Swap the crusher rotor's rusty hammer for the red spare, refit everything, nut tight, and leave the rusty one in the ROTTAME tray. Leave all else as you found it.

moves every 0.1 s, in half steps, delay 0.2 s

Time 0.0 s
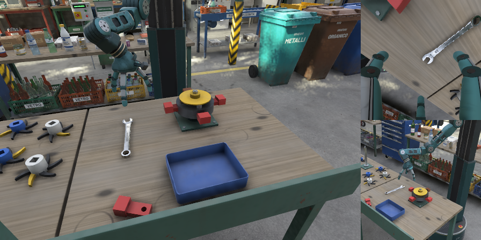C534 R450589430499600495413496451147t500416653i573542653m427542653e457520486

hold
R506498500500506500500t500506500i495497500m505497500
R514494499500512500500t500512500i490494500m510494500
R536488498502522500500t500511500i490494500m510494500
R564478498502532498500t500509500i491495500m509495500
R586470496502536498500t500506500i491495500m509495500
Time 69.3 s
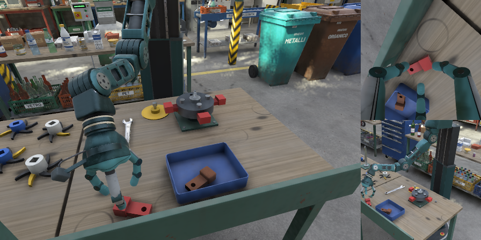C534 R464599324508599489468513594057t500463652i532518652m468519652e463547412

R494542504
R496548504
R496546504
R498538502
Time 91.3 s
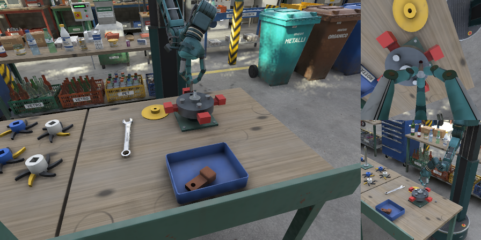C534 R511581439500600499573500569012t500485652i513507651m488507652e500555504

R500506500m523485484
R500512500m523485484
R500518500m523485484
R500520500m523485484
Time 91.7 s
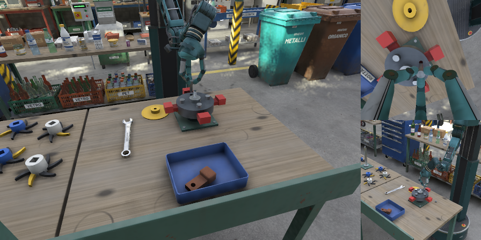C534 R511582439500600499573500569013t500485652i513508651m487507652e500555505

R500520500m523485484
R500518500m523485484
R500516500m523484484
R500516500t500521488i477486483m525484482
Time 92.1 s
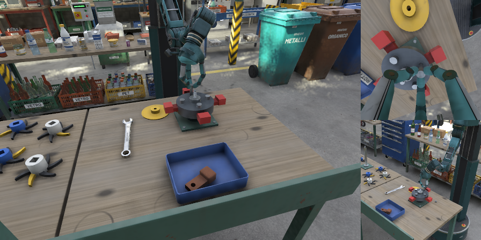C534 R511586439500600499573500569013t500485652i513508651m487507652e499556506

R500514500t500524486i474484480m528482479
R500510500t500526484i471482477m530480475
Rt500527482i470482475m532480473
Rt500527483m532480474
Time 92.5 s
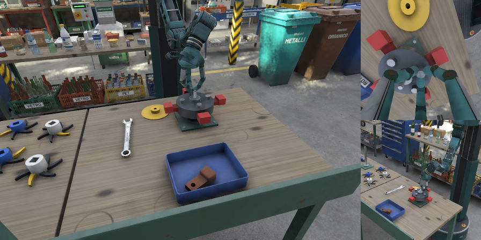C534 R511589439500600499573500569013t500485652i513507651m487507652e499557507

Ri470482476m531480474
Ri470482476m531480474
Ri470482476m531480474
R500504500i470482476m531479474
R500508500i470482476m531479474
R500514500i470482476m531479474
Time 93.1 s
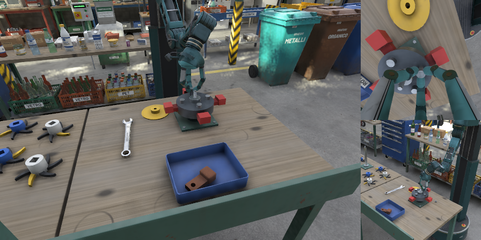C534 R511590439500600499573500569012t500485652i513507651m487507652e499557507

R500518500i470482476m531479474
R500516500i470482476m531479474
R500510500i470482476m531479474
Ri470482476m531479474
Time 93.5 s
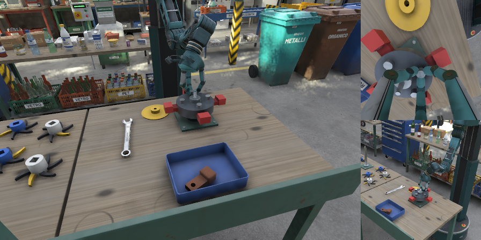C534 R511593439500600499573500569012t500485652i513507651m487507652e498557508

Ri470482476m531479474
Ri470482476m531479474
Ri470482476m531479474
Rt500521488i476485483m525483482
Rt500507496i491495495m509494495
Rt500499500i501500500m499500500
R500502500t500499500
Rt500499500i501501500m499501500
Rt500498500i501501500m499501500
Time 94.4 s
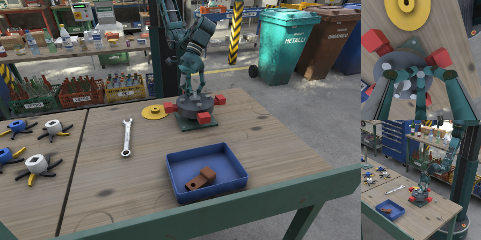C534 R511594439500600499573500569016t500483652i514508652m486508652e498558508

Rt500495500i505503500m494503500
Rt500489500i509505500m489506500
Rt500488500i507504501m488507500
Rt500490500m490506500
Rt500495500i502501501
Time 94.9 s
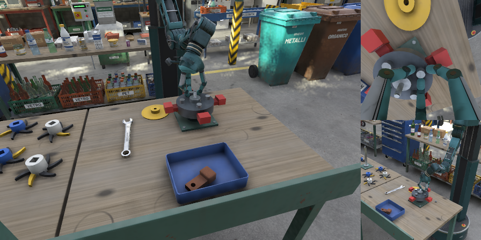C534 R511594439500600499573500569031t500475652i521512652m479512652e498558508

Rt500499500i500500499m499500500
Rt500508498i491495496m510494497
Rt500517495i482489491m520488492
Rt500523490i474485484m528484485
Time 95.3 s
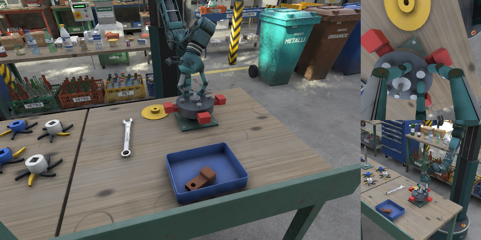C534 R511594439500600499573500569041t500469652i522513652m473515652e498558508

Rt500516493i482490489m520489489
R500496498t500505498i491495495m509495496
R500494498t500495502i504502501m496502502
R500494498t500488504i513508505m487507505
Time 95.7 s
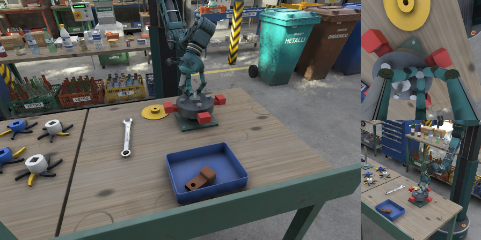C534 R511594439500600499573500569014t500483648i512507647m487507647e498558508

Rt500487504i515509505m486508505
hold
Rt500497501i505503501
Rm499501500
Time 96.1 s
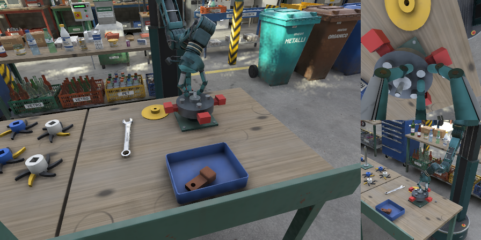C534 R511593439500600499573500569040t500471652i524514652m476514652e498558508

hold
Ri499500500
hold
Rt500498500i502501500m498501500
R500492502
R500480502t500498500
R500464500
R492452501
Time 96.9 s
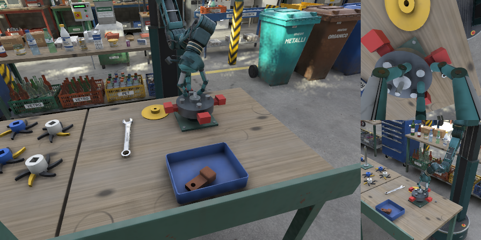C534 R511592439500600499573500569048t500467653i529516653m472516652e498558508

R466460500500504500500
R436476502500508500500
R416504506502508500500
R410526506502508500500
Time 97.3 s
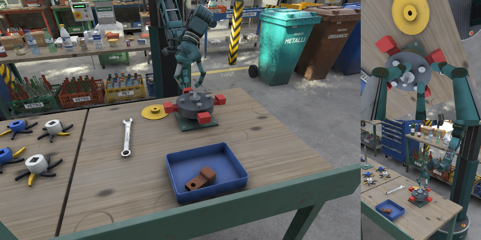C534 R506584439500600499574501567049t500467653i529517653m471517652e498556506

R410540504500508500500
R412546506500506502500
R416552506500506502500
R424554505500508500500
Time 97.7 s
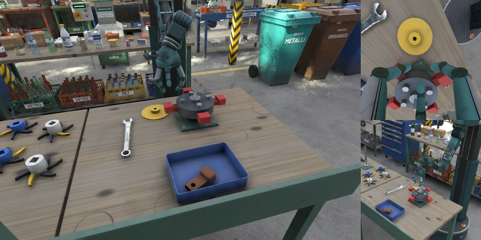C534 R487590440501600500578500563049t500467653i529517653m471517652e489560509

R444548504500506500500
R466536502500504500500
R484518499
R496506500
